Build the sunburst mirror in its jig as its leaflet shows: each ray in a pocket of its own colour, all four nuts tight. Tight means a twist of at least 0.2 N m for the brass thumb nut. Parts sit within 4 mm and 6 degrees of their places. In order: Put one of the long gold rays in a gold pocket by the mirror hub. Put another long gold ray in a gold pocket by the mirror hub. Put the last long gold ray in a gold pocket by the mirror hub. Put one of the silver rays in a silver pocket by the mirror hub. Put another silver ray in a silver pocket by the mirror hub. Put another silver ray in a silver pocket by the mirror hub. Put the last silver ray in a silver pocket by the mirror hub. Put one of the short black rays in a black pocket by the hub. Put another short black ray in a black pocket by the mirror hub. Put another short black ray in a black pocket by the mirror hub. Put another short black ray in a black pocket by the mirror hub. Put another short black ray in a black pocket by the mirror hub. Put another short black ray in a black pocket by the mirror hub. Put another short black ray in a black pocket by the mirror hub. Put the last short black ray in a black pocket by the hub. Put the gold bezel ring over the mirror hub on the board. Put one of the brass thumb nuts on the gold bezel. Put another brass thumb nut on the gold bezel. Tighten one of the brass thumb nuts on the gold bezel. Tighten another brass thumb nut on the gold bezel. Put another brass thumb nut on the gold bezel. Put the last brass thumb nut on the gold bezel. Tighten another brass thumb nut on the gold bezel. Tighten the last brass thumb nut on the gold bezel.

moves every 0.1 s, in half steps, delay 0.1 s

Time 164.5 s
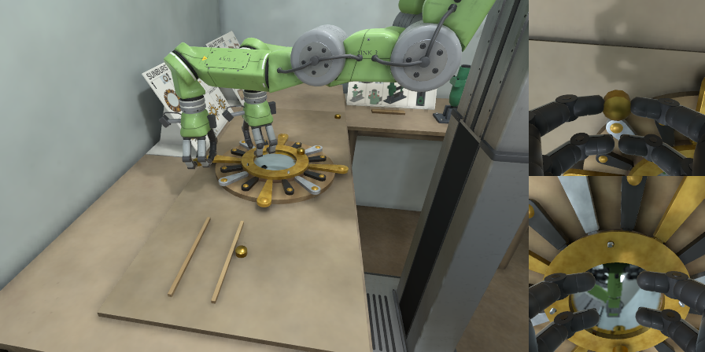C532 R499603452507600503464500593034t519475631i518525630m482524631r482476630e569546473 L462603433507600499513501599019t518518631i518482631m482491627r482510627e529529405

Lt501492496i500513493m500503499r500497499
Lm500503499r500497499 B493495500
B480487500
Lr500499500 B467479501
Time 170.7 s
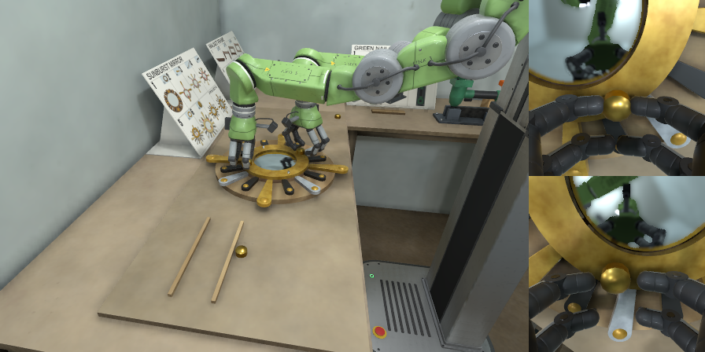C532 R533611469505600505430500571034t519475631i518525630m482524631r482476630e604548487 L486611448493600501478500402018t519517630i518483630m482492626r482508626e562542419

L511498512500618500500
L514498511502616501500
L516498508500616500500
L517500504500618500500
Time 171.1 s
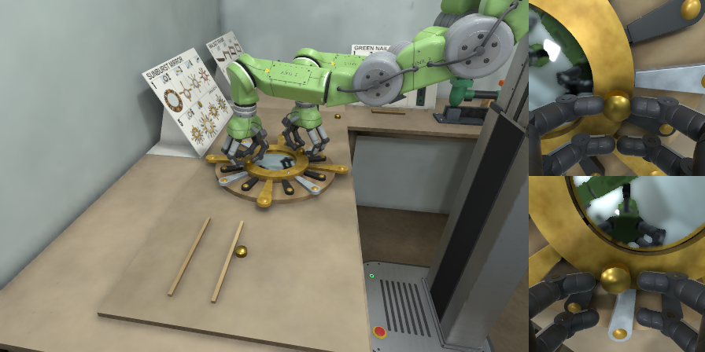C532 R533611469505600505430500571034t519475631i518525630m482524631r482476630e604548487 L488611451496600506412500452018t519517630i518482630m482492626r482508626e562544419

L518500500500618500500
L518498497500614500500
L517500495498602499500
L513498493500588500500
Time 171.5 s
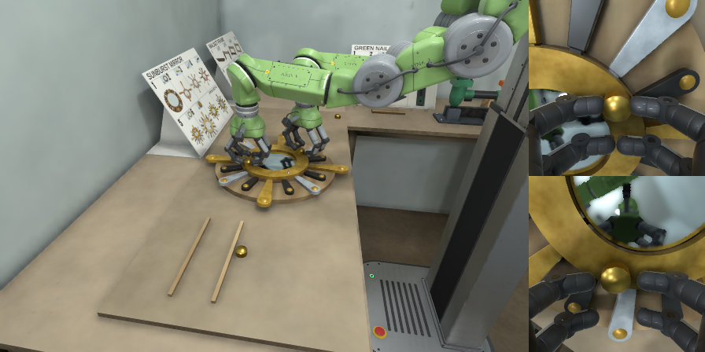C532 R533611469505600505430500571034t519475631i518525630m482524631r482476630e604548487 L492611452502600507406499534018t519517630i518482630m482492626r482508626e562545419

L509498495500562500500
L508498496500538500500
L504498498498518499500
hold
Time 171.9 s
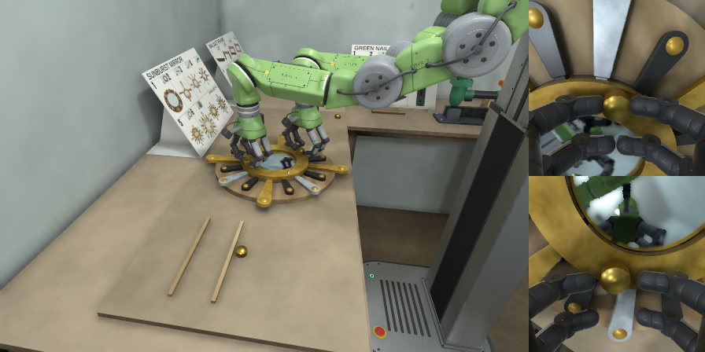C532 R533611468505600505430500571034t519475631i518525630m482524631r482476630e604548487 L493611451505600505432500573018t519517630i518483630m482492626r482508626e563545419

L503498500500500500500
hold
hold
hold
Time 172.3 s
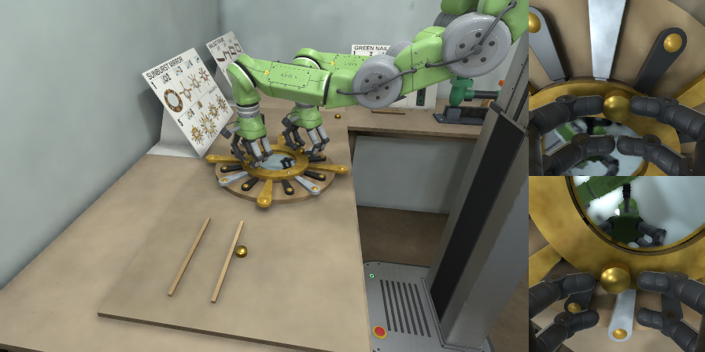C532 R533611469505600505430500571034t519475631i518525630m482524631r482476630e604548487 L493611451505600504434500575018t519517630i518482630m482492626r482508626e562545419

hold
hold
L506500499
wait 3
Rt500507500i500495500m500494500r500505500 L504498501500496500500t500497499i500506498
R502498501500498500500i500489500m500490500r500510500 L505498504500488500500t500499500i500501500
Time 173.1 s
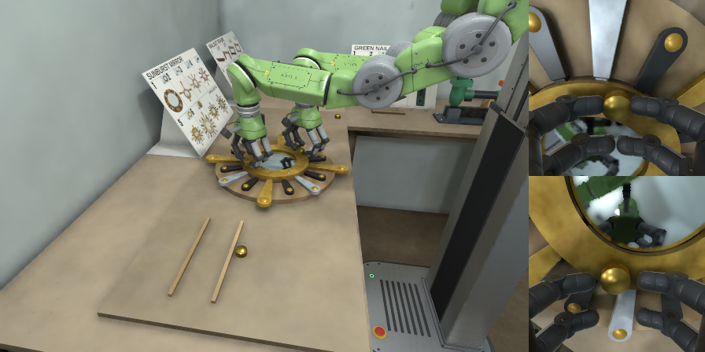C532 R533611468505600505430500571033t519475631i518525630m482524631r482476630e604548487 L494611451505600504434500575018t519517630i518483630m482492626r482508626e563545419

R502500501500496500500m500495500r500505500 L503498505500470500500t500501500i500499500m500499500r500501500
R502500501500494500500t500500499i500495500m500495500r500505500 L499500507500448500500t500502499i500499499m500498500r500502500
R502500501500494500500t500500498i500496498m500496498r500504498 L492500506500416500500t500502499i500498499m500497500r500503500
R502500501500494500500t500507495i500487492m500486492r500513493 L488498506500392500500t500502499i500497499m500496500r500504500
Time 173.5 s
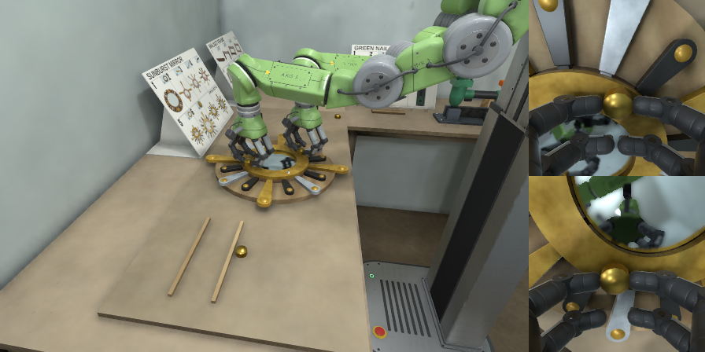C532 R532611469505600505427500569021t519480631i518517631m482516631r482483630e604548487 L493611452504600506416500554023t519520630i518481630m482490626r482509626e563545419

R503498500500494500500t500514492i500479486m500480486r500520487 L483498502500382500500t500502500i500497500
Rt500515492i500478485m500482488r500518488 L486498499500380500500t500501501i500499501m500495502r500506502
Rt500517491i500475485m500486493r500514493 L484496495500378503500t500500501i500501501m500494503r500506503
Rt500515493i500477487m500488495r500512495 L486498491500378503500t500499500m500494503r500506503
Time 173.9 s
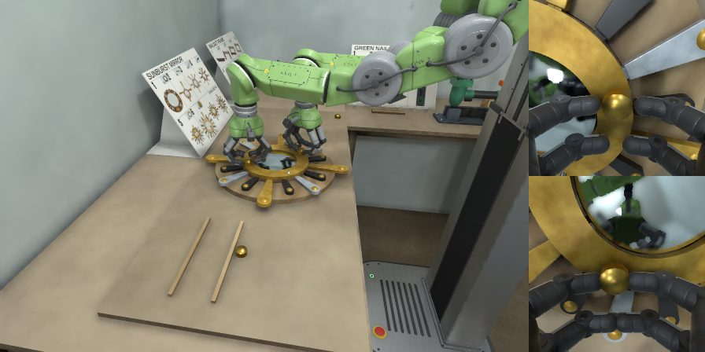C532 R532611469505600506425500567018t519482630i518516630m482506624r482494624e604548487 L489611452498600506404500472027t519522630i518478630m482485627r482514627e562543419

Rt500513493i500478488m500490496r500510495 L489498488500380500500r500504503
Rt500510494i500482490m500494497r500507496 L491498485500380500500m500498502r500503502
Rt499507496i500486493m500497499r500503499 L494498482500380500500
Rt499505497i500489495m500500501r500500501 L498498483502380501500m500499501
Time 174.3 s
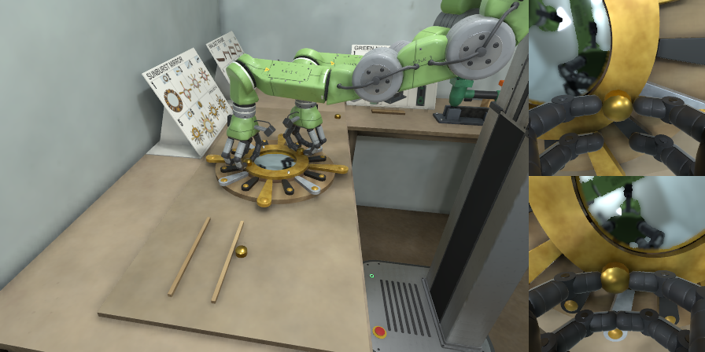C532 R532611469505600506425500567017t519482630i518516631m482505626r482494626e604548487 L486611449494600502461500408025t519521630i518479631m482481630r482519630e562541419

Rt500504498i500491496m500502501r500498501 L502498481500380500500
Rt500503499i500493497m500503502r500497501 L507498482500378500500
Rt500502499i500494498m500504502r500497501 L508496484499378502500
Ri500495498r500497501 L514498486499380502500
